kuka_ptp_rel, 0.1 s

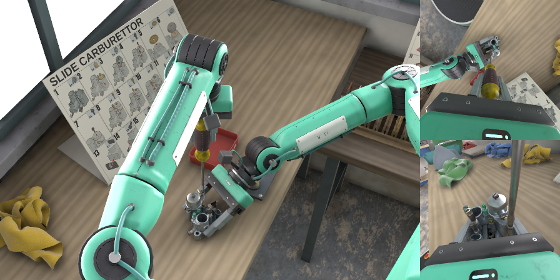R joints 73 52 -92 113 -81 20 -28, 561 -60 20, 26 85 -47, 95 -30 -1, 75. L joints 105 1 -80 73 100 -102 -157, 581 -106 254, 3 -2 -100, 78 63 1, 31. Torso joints 504. Base. Camera 139 433 1053, 40 -51 -76, -79 -61 -1

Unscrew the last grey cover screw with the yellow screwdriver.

R: GRIP(65.4)
L: GRIP(0.0)
